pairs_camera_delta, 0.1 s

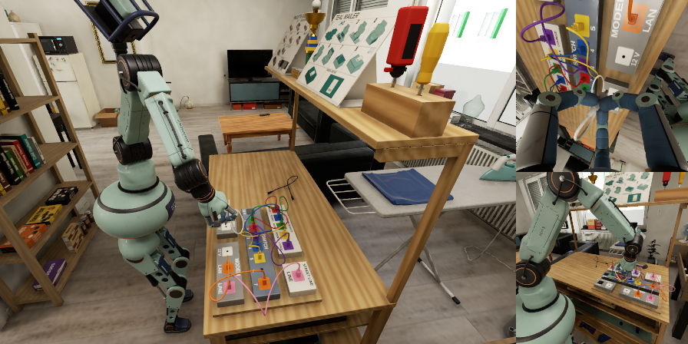R -115 168 854, 28 64 72, -94 5 33, 5, tips 0 -14 133, 5 2 129, -11 7 133. Base. Camera 1580, 0 -87 -50

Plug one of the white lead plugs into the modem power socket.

position x=+7 y=-43 z=-5 rotation rx=-2.5 ry=-5.1 rz=-0.1 grip=-5 thumb thumb_x=+0 thumb_y=+12 thumb_z=-9 index index_x=-2 index_y=-1 index_z=+1 middle middle_x=+12 middle_y=-13 middle_z=-13 | base forward=+0 left=+0 turn_left=+0.0
